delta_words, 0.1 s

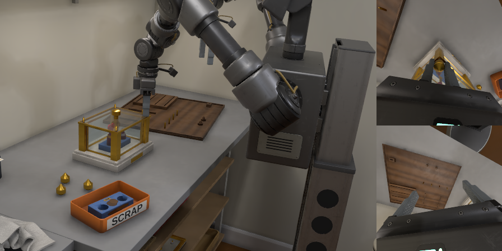R 95 341 1654, 0 100 0, 22 0 -97, 110. L -101 481 1394, 0 100 0, 12 0 -99, 25. Base. Camera 1423, 3 35 94, 100 -8 0

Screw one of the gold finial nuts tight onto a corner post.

R right 0 L near 1 ccw 2 open 15 B500500500
